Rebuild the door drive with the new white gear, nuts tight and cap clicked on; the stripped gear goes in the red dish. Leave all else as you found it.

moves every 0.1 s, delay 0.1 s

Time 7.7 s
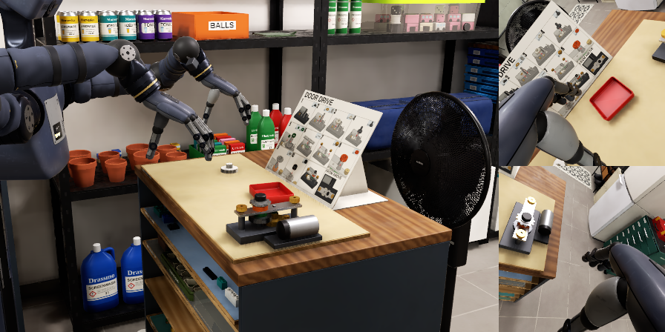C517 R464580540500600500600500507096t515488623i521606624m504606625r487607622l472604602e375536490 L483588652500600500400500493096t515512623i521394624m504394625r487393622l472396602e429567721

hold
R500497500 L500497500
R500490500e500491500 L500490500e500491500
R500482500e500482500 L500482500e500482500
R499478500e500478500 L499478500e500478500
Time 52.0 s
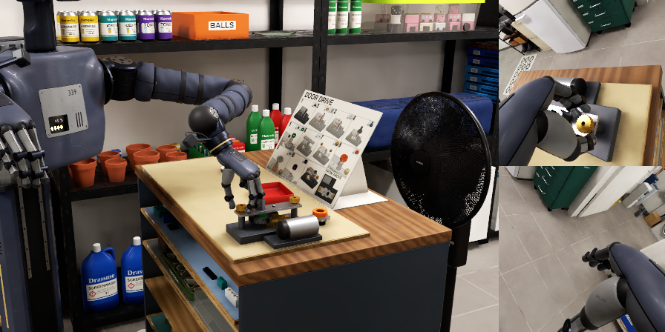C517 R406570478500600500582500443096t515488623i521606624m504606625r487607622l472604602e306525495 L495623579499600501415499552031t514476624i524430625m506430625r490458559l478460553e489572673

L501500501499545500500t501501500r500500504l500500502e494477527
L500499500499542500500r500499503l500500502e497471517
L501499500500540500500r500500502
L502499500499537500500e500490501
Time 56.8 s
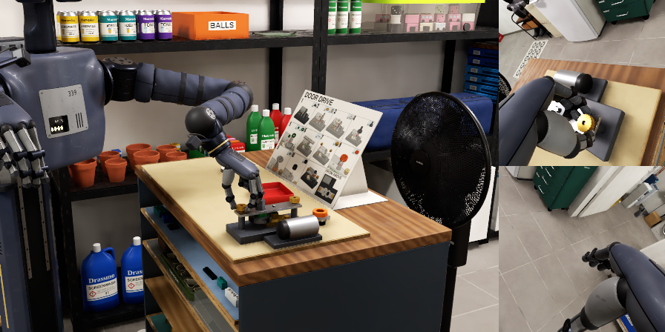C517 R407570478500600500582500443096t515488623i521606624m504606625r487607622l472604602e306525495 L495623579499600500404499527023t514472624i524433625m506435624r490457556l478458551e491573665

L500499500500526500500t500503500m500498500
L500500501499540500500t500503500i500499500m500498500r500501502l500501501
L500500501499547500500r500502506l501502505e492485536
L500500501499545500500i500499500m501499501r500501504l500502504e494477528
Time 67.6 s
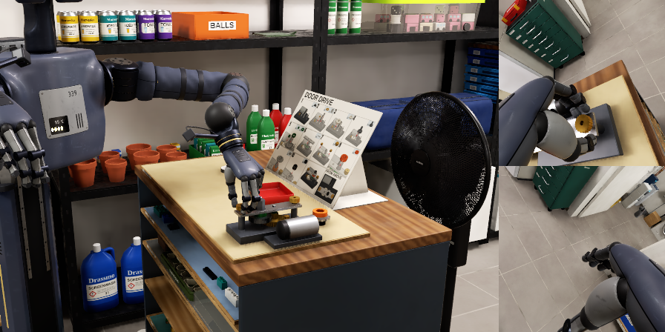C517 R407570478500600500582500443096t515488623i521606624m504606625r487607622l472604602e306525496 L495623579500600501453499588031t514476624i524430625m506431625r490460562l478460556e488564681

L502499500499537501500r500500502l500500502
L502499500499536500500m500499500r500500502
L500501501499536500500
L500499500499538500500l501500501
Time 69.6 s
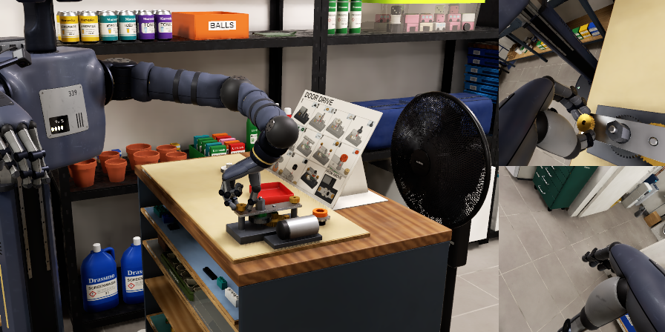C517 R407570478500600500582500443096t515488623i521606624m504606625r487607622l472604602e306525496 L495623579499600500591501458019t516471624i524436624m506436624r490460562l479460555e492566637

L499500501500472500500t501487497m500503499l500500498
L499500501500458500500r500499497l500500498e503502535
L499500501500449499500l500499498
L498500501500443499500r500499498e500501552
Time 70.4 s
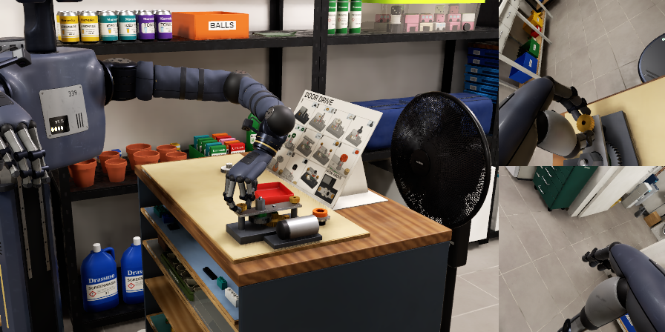C517 R407570478500600500582500443096t515488623i521606624m504606625r487607622l472604602e306525496 L495623579500600501563499578019t514470624i523436624m507436624r490458556l478458551e491564672

L499500500499457500500
L499500499499461500500
L498499499499464500500
L498499499499465500500
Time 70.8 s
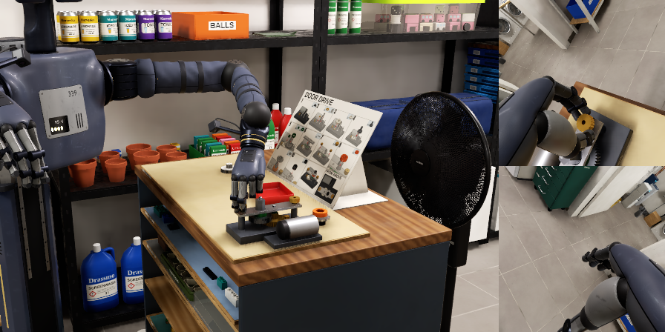C517 R407570478500600500582500443096t515488623i521606624m504606625r487607622l472604602e306525496 L495623579500600501505499600019t515470624i523436624m507436624r490457556l478458551e488559680

Re499500500 L498500499500464500500e498512504
L498500499500461500500e499527500
L499500499499458499500e500534492
L499500499499454499500
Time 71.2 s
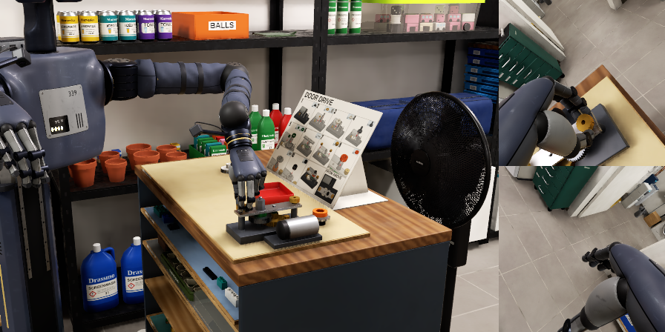C517 R407570478500600500582500443096t515488623i521606624m504606625r487607622l472604602e306525496 L495623579499600501452499588018t514469624i523436624m506436624r490457556l478458551e488567680

L500500499500450500500t504489497i499506499m499505498
L500499498500454499500
L500499498500465499500
L500499499500478499500t502494498i500503499m500502499
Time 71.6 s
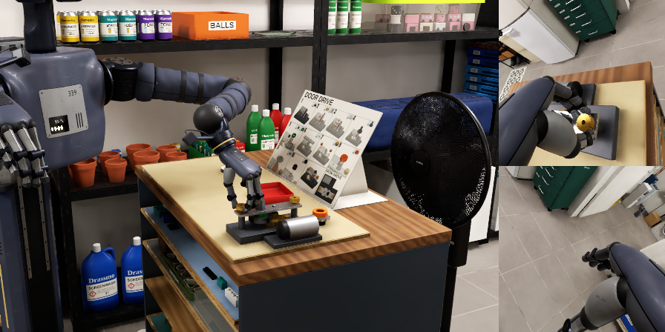C517 R406570478500600500582500443096t515488623i521606624m504606625r487607622l472604602e306525496 L495623579499600500408499540018t515470624i523436625m506436624r490457556l478458551e491573667

L500500499500489500500t500499500i500499500m501500500
Lt500501500i500498500m501498500
L500499500501500500500t500502500i500496500m500497500
L500499500501506500500t501503500i500496500m500496500
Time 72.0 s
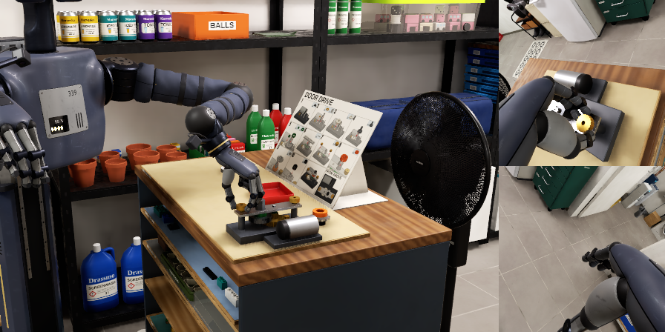C517 R406570478500600500582500443096t515488623i521606624m504606625r487607622l472604602e306525496 L495623579499600500403499526022t515472624i523435625m506435624r490457556l478458551e491574664

L500500500500515500500i500498500
L500500500500528500500t500503500i500499500r500501502l500501501
L500500501500542500500i500499500m500499501r500503503l501503503e493489535
L500500501499548500500t500502500m500499501r500502506l500501504e492484535
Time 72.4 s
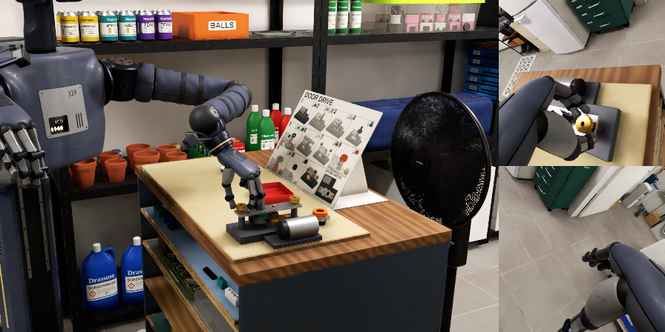C517 R406570478500600500582500443096t515488623i521606624m504606625r487607622l472604602e306525496 L495623579499600501416499554028t515475624i523431625m506431624r490458557l478459551e489572674

L500500501499546500500m500499501r500501504l500501503e494477527
L500499500499544500500i500499500r500500503l500499504e497472516
L501499500499541501500r500500502l501501504e499476508
L501499500499537501500r500500502l501501504
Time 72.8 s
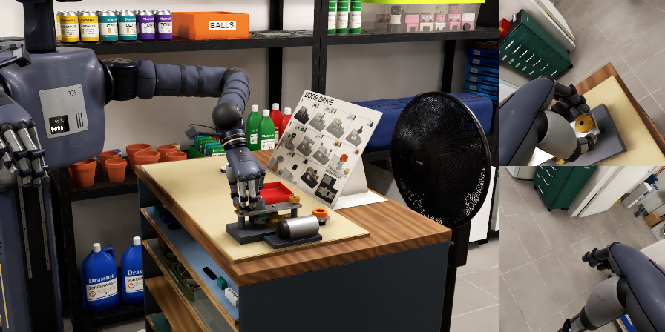C517 R406570478500600500582500443096t515488623i521606624m504606625r487607622l472604602e306525496 L495623579500600501469499595031t515476624i523430625m506430625r490460562l478460557e488562681

L501499500499535500500r500500502
L501500500499537500500r500500502
L501500500500540500500
L500500500500541500500r500500502
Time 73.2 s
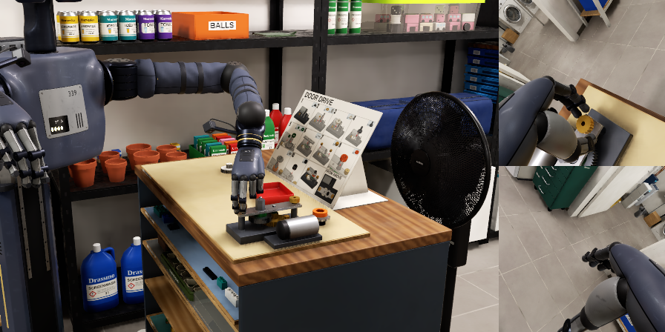C517 R407570478500600500582500443096t515488623i521606624m504606625r487607622l472604602e306525496 L495623579500600500523500597031t515476624i523430625m506430625r490460565l479461560e489563677

L499500500500546501500e508508469
Re500503498 L500500500500554501500
L500500499500558500500
L500501499500559500500e505503445
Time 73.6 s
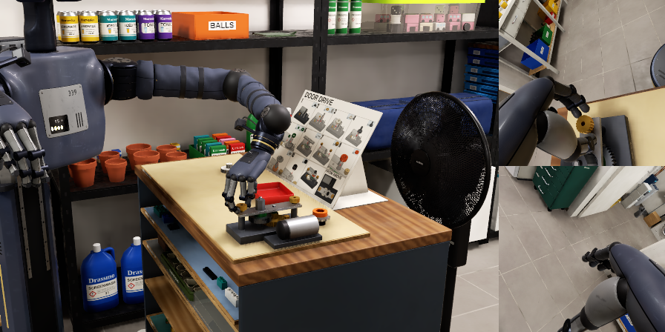C517 R407570478500600500582500443096t515488623i521606624m504606625r487607622l472604602e306526495 L495623579499600500582501557031t515476624i523430625m506430625r490460566l479461560e493567660

L500500500500557500500
L500499500501554499500m500502500e499495450
L500499500501544499500t500491500i500509500m500505500
L500500500501532499500i500510500m500505500
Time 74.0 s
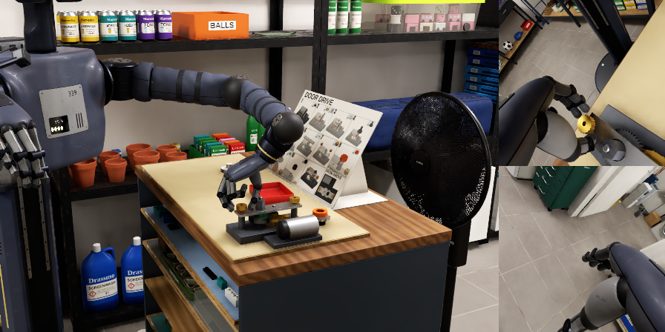C517 R407570478500600500582500443096t515488623i521606624m504606625r487607622l472604602e306526495 L495623579499600499598501479030t515476624i523430625m506431625r490460566l479461560e493566641

L501500501501519499500t500500501i500504500m500505500
Lt500503500i500499500m500505500
Lt500496499i500502500m500501500r500500499
Lt500489498i500505499m500502499r500500498l500500498
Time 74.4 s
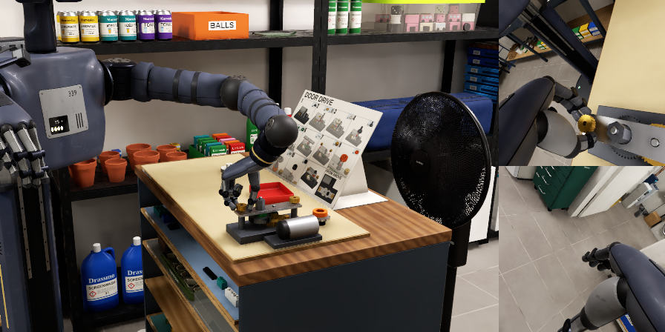C517 R407570478500600500582500443096t515488623i521606624m504606625r487607622l472604602e306526495 L495623579499600500591501458023t515474625i524436625m506437625r490460566l479461560e492566637

Lt500490498r500500497
L500501500500493500500t500492498r500500497l501500497
L499500501500483500500t500492498i499505499m500503499r500500497
L499500501500470500500t501491497m500503498r500500497l501499497e503500523
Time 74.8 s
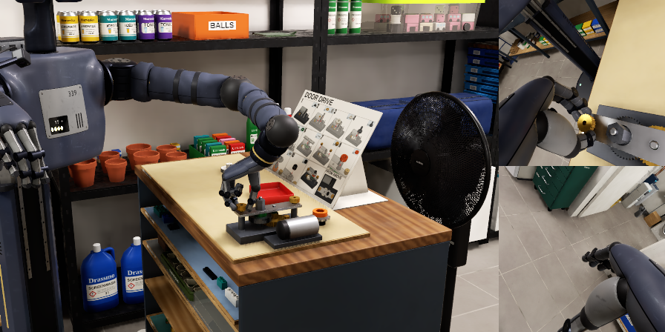C517 R407570478500600500582500443096t515488623i521606624m504606625r487607622l472604602e306526495 L495623579500600500595501469019t514472624i524437625m506437625r491460563l479461557e492566640

L500500500500457500500t502489497i499505498m500503498r500500497
L500500500500448500500t503487497i499505498m500503498r500500497l500500498
L500500501500443500500t503486497i499506498m500504499r499500497l500500498e499499553
L499500501499442500500l500500498
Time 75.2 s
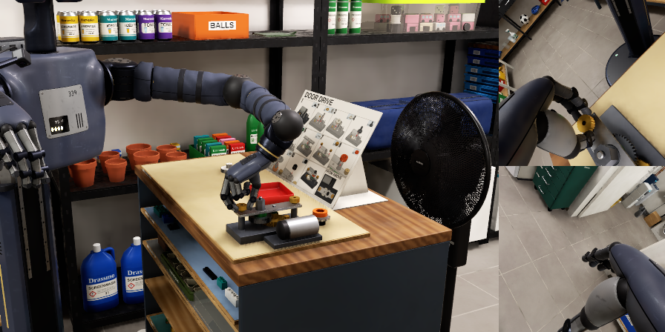C517 R407570478500600500582500443096t515488623i521606624m504606625r487607622l472604602e306526495 L495623579500600501592500540018t514471624i524438625m506438624r491460559l479460554e493566657

L499500501499442500500i498507498r500499498l500499498
L499500500499447500500t504487496m499505498e491491544
L499500500499454500500l500499499e492484533
L499500500500459500500r499498499
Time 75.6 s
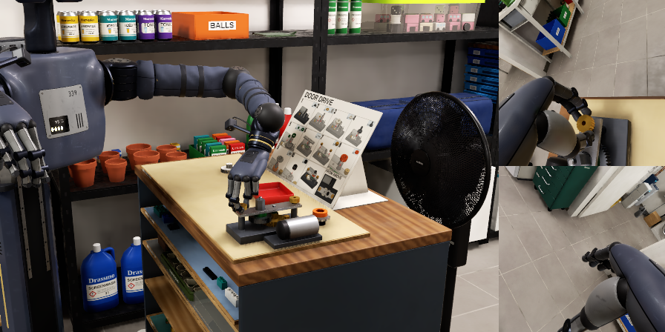C517 R407570478500600500582500443096t515488623i521606624m504606625r487607622l472604602e306526495 L495623579499600501537500593018t514471624i523438625m506438624r491460557l479459552e490562676

L499500500500462500500
L499500500500465499500
Re499500500 L498500500500466499500e497500507
Re499500500 L498500500500464499500e498515503
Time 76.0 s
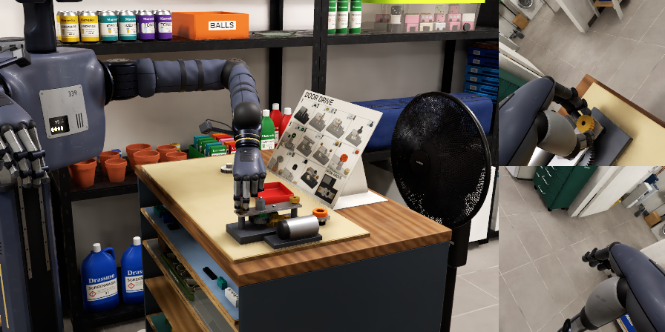C517 R407570478500600500582500443096t515488623i521606624m504606625r487607622l472604602e306526495 L495623579499600500483499599018t514471624i523438625m505437624r490458556l478459551e488559681

L499500500500461499500e499528498
L499500500500458499500e501532489
L499500500500454500500
L500500499501450500500
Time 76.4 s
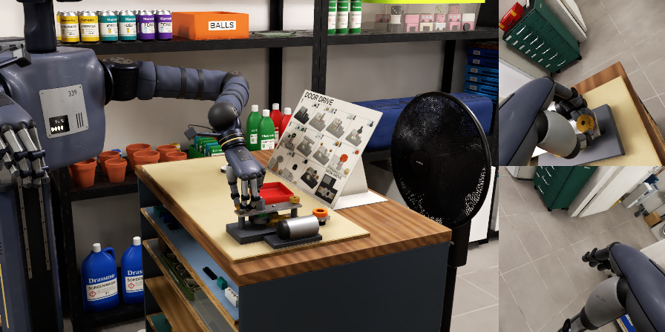C517 R407570478500600500582500443096t515488623i521606624m504606625r487607622l472604602e306526495 L495623579499600499429499570018t514470624i523437625m505437625r490458556l478459551e489570677

L500499499501456499500
L499499499501467498500t504489497r500499499
L499499499501481499500t502495499i500503499m500502499r500499500
L500500500501492500500t500501500i500499500m500499500r500501500
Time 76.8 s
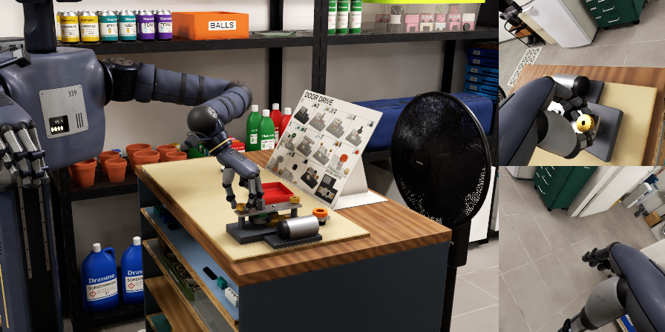C517 R407570478500600500582500443096t515488623i521606624m504606625r487607622l472604602e306526495 L495623579499600499404500528018t515470624i524437625m505437625r490458556l478459551e491574665

L500500500t500502500i500498500m500498500r500501500
L499500500501501499500t500503500i500497500m500497500
L500500500501508499500t500503500i500496500m500496500
L500500500500517500500t500503500i500495500m500496500r500500503l500501502
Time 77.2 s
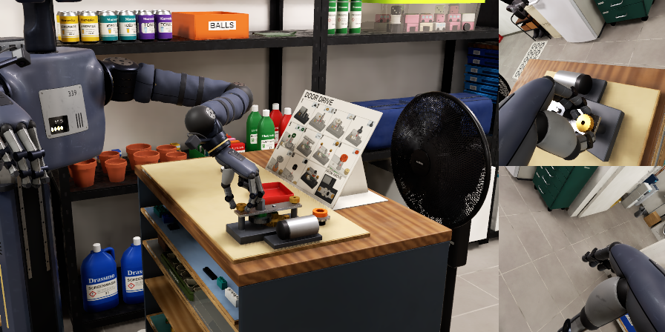C517 R406570478500600500582500443096t515488623i521606624m504606625r487607622l472604602e306526495 L495623579500600500405500531025t514474624i524433625m505433625r490459556l478459551e491574666

L500500500500530501500t501503500r500501504l500502505
L500500501500543500500m501498500r500499505e493487536
L501499501500548500500r500501505e493481533
L501499501499546500500r500501505l501500502e494477526
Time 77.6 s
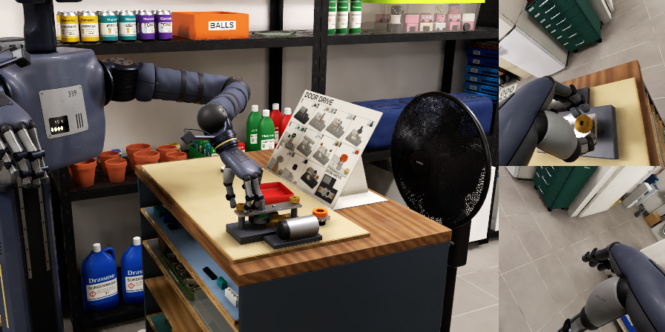C517 R406570478500600500582500443096t515488623i521606624m504606625r487607622l472604602e306526495 L495623579499600501436499577031t515476624i524430625m506430625r490459562l478461556e489569678

L500500500499544500500e497473515
L500499500499541500500r500500502l501500502e500476504
L502499500499538500500l500500502
L502499500499536501500
